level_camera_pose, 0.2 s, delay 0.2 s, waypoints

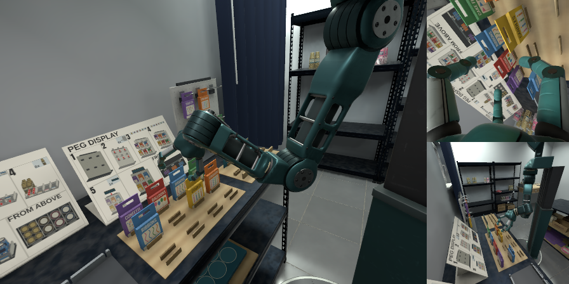R -136 280 537, -49 78 39, -22 32 -92, 88, tips 0 -52 153, 45 26 153, -46 26 153. Base. Camera 462, -4 37 93, 99 11 0
R466570384451578539478532408088t500500500i500500500m500500500 B500500500

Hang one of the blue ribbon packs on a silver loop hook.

R456571360451579538479531407088
